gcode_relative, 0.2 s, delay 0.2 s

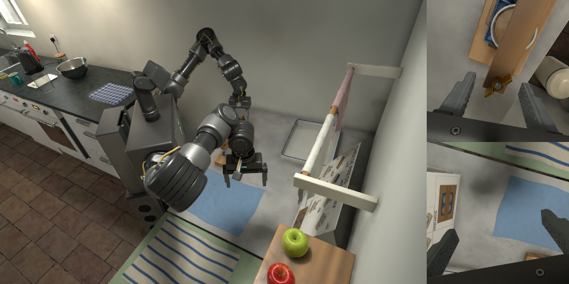R 360 -331 331, 0 0 -100, -98 18 0, 110. L 448 248 174, -1 0 -100, -90 43 1, 58. Base. Camera 282 -887 1026, -1 75 -66, 98 -12 -14

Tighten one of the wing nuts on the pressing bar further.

T2 G91 G1 X-5.4 Y-8.5 Z11.4 A-0.2 B0.2 C5.5 S58.0
